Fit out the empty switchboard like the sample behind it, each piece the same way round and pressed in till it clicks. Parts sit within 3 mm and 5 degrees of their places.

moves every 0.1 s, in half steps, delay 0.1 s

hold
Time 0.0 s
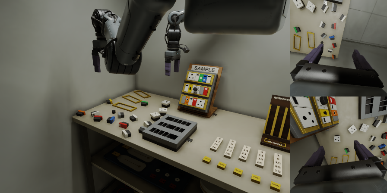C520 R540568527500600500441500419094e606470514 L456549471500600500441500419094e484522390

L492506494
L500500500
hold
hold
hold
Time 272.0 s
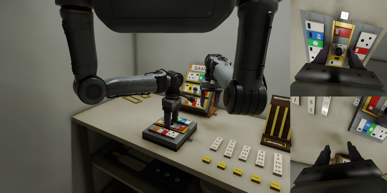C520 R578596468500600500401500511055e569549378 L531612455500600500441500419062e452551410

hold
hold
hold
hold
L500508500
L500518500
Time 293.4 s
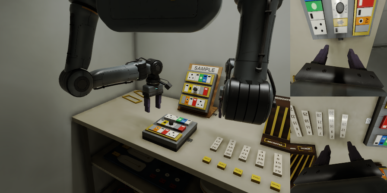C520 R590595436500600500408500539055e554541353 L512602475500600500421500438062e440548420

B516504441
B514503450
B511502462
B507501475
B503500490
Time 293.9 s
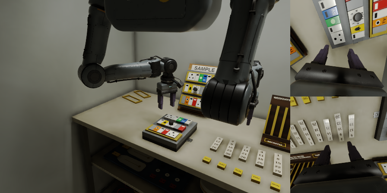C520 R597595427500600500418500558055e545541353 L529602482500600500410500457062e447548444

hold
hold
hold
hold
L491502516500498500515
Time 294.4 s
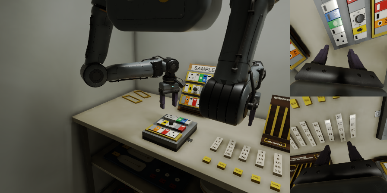C520 R598595426500600500419501559055e544541353 L530602482500600500409500458062e448547445

L479504535
L464506561500496500500
L451510584500492500500
L441512598500490500500
L438512602500490500500
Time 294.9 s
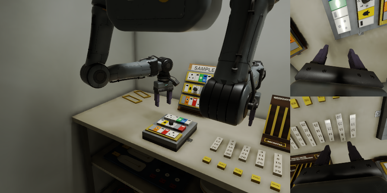C520 R598595426500600500419501559055e544541353 L523603495500600500411500455071e451547440

L438512604502492500500
L438510606502492502500
L438510606502490502500
L438510608502490500500
L438512606500490500500
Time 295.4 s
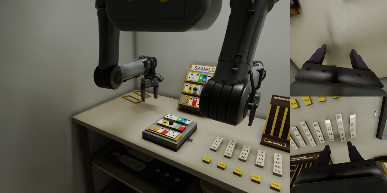C520 R598595426500600500419501559055e544541353 L505607523500600500415500447077e465550443

L440512606500490502500
L440510606502492502500
L438510606502492500500
L438512604502490500500
L443514596502490500500
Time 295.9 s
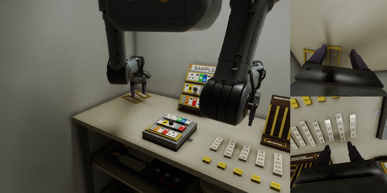C520 R598595426500600500419501559055e544541353 L488610552500600499420500440077e472551464

L457524576
L470532551500496502500
L485532525
L494526506502498500500
L500514498
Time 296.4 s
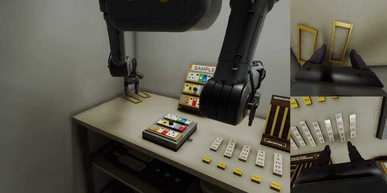C520 R598595426500600500419501559055e544541353 L478617571500600499424499435077e471548482

hold
hold
L500500502
hold
hold
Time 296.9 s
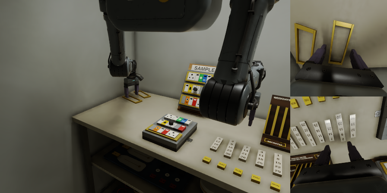C520 R598595426500600500419501559055e544541353 L478619570500600500424500435077e470548482

hold
L500506500
L500514500
L502522500
L502524500
L500520498
L500514498500500500460
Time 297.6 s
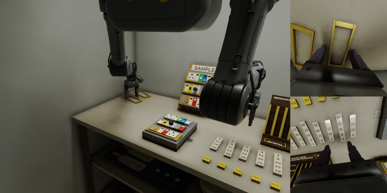C520 R598595426500600500419501559055e544541353 L478623571500600500424500435077e470548483

L500508500500500500460
L500500502500500500460
hold
hold
L500500498500500500460
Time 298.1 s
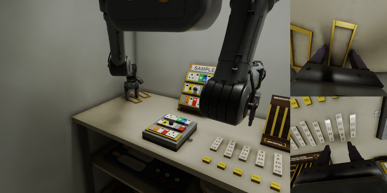C520 R598595426500600500419501559055e544541353 L478625571500600500424500435065e470547483

L500500498500500500490
L500500500500500500490
L500498500500500500490
L500488500
L502474500
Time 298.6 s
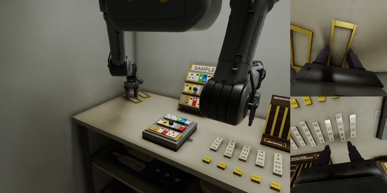C520 R598595426500600500419501559055e544541353 L478624570500600500424500435058e470548483

L508456496
L522442487
L549446472500496500500
L577456457498494500500
L594468443498494500500
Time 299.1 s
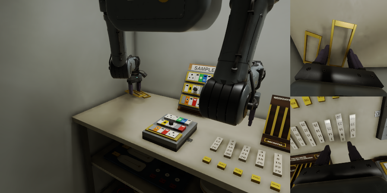C520 R597596426500600500419501559055e544541353 L486611566500600501426500433058e472549477

L602474434500492500500
L593480421500492500500
L579484407500494500500
L566488394498494500500e484504433
L558490384498492498500
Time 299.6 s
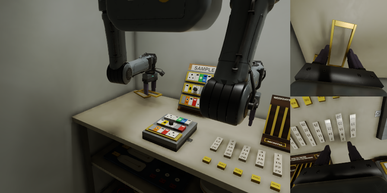C520 R598595426500600500419501559055e544541353 L510605544499600501430500429058e472551464

L554492382500492498500
L552492382500494500500
L546494382498494500500
L540496381498494500500
L530498375500496500500
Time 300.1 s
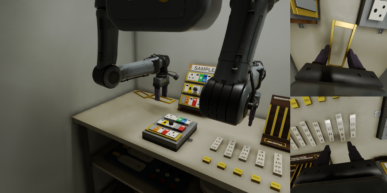C520 R598595426500600500419501559055e544541353 L525603511500600500435500424058e460550449

L520500373500496500500
L512502374498496500500
L512502374498496498500
L512504376500496498500
L508508380500496500500
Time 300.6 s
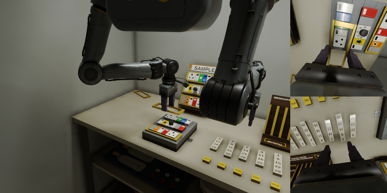C520 R598595426500600500419501559055e544541353 L530603475500600500438500421058e443547451

L507518404500496500500
L506528432
L505530464498498500500
L502526490
L500516500
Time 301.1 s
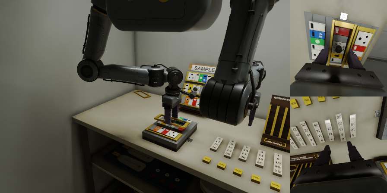C520 R598595426501600500419501559055e544541353 L531608454500600500441500419058e441546461

hold
L500500502
hold
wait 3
L502502504494500506500
L502506506486500510500
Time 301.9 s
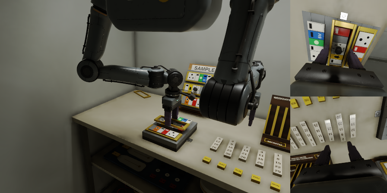C520 R598596426500600500419501559055e544541353 L531610455499600499441499420058e441546460

L502510502
L498510500498500502500
L494506500
L494504494
L496504490508500494500
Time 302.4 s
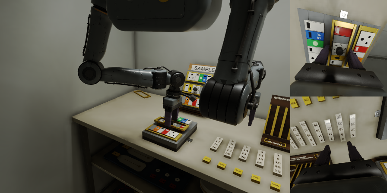C520 R598595426500600500419501559055e544541353 L531612455495600494441492420058e444547452

L498504494514500490500
L496506498508500494500
L498506498
L500504498
hold
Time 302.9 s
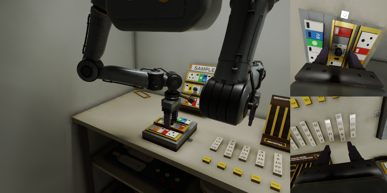C520 R598595426500600500419501559055e544541353 L530613455500600501441501419058e441546461

hold
L500510500
L502518502
L502524502
L500530500
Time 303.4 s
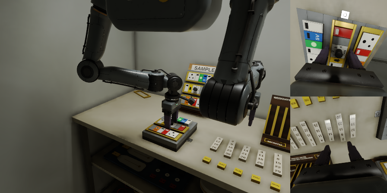C520 R597595426500600500419501559055e544541353 L531615455500600500441500419058e441546459

L500532500
L500528502
L500520502
L500510502
L500508502
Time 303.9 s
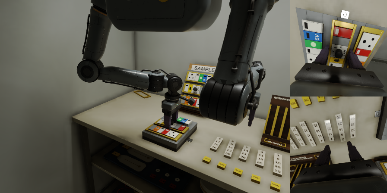C520 R597596426500600500419501559055e544541353 L531615455500600500441500419058e442546459

hold
hold
L500502502
L500498502
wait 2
L500498502500500500510
L500498502500500500504
hold
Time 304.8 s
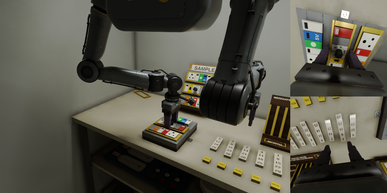C520 R598595426500600500419501559055e544541353 L531615455500600500441500419058e441546459

hold
L500498500
hold
L500494500
L500482500
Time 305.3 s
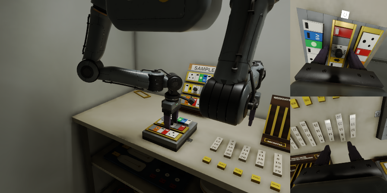C520 R598595426500600500419501559055e544541353 L531615455500600500441500419062e441546459

L498468506
L495458520500502500500e490496500
L490462544500504500515e485496481
L483478575500506500500e487496458
L477492599500508500500e496496442
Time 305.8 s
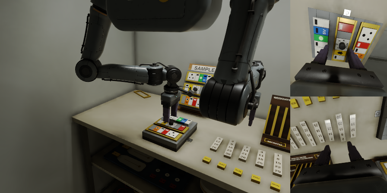C520 R598595426500600500419501559055e544541353 L529606460500600500440500420062e439545458

L472502613502510500500e514500435
L470506621502510500500e534506443
L468508623500510502500e553510458
L470506621500510502500e563514476
L472506623502510500500
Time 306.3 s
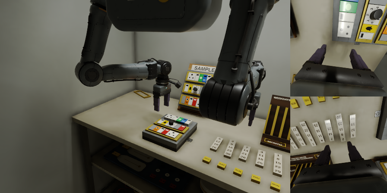C520 R598595426500600500419501559055e544541353 L521606491500600500433500426077e446546442

L470508623502510500500
L470506623502510500500
L472504623502510500500
L472506621502510500500
L472506621502510500500
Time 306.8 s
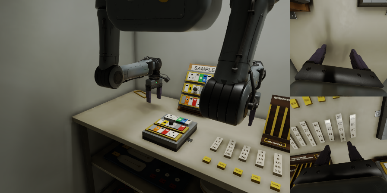C520 R598595426501600500419501559055e544541353 L513608525500600500426500432077e465551448

L470506621500510500500
L470504623500510502500
L470504621502510502500
L470504619502510500500
L470506619502508500500
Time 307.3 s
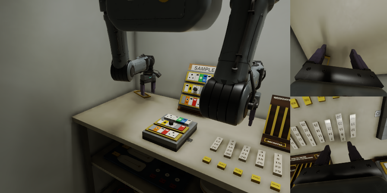C520 R598595426501600500419501559055e544541353 L505610558500600500420500440077e475550473

L470506619502508500500
L470506617500510500500
L476514601500508500500
L483526575502506500500
L489534540
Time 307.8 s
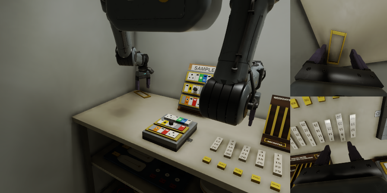C520 R598595426500600500419501559055e544541353 L497612590500600500415500447077e477537505

L494532514
L498522502
hold
hold
hold
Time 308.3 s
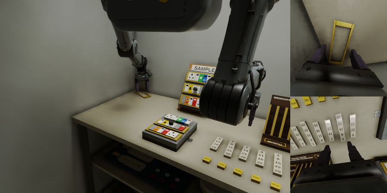C520 R598595426500600500419501559055e544541353 L495618596500600500414500448077e478530514

hold
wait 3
L500508500
L500516498
L500522498
L500526500498500500500
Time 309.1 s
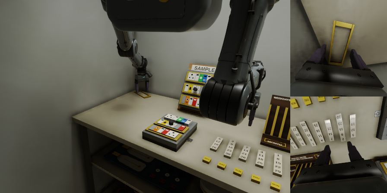C520 R598595426500600500419501559055e544541353 L495620596500600500414500448077e478529514

L500520502
L498512502500500500460
L498508498500500500460
L500502498500500500460
hold
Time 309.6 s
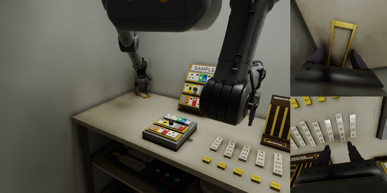C520 R598595426500600500419501559055e544541353 L495625595500600499414500448077e480524519

L500500500500500500460
L500502498500500500460
L500500498500500500490
L502490500500500500490
L502474500500500500490
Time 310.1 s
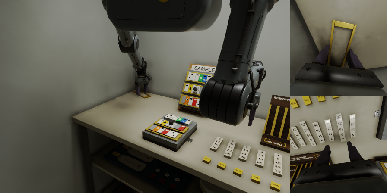C520 R598595426500600500419501559055e544541353 L495625595500600500414500448058e479525519

L504456492
L507446478500498500500
L518454449500496500500
L529468419500492500500
L538482393500490500500
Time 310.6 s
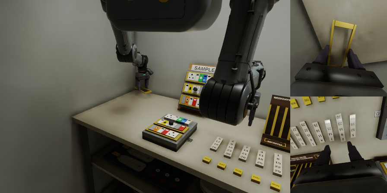C520 R598595426500600500419501559055e544541353 L498613590500600500415500447058e477537504

L542490380498490500500
L546492378498490500500
L546492380498488500500
L546494378500488500500
L546494378500490500500
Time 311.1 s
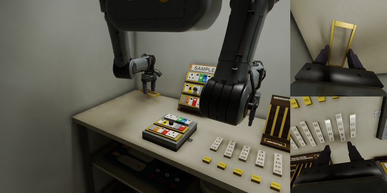C520 R598595426500600500419501559055e544541353 L509609558500600500421500439058e476550474

L546492378498490500500
L546492380498490500500
L544492382500490500500e462498437
L544492380500490500500e458496447
L544492380498488498500e453494464
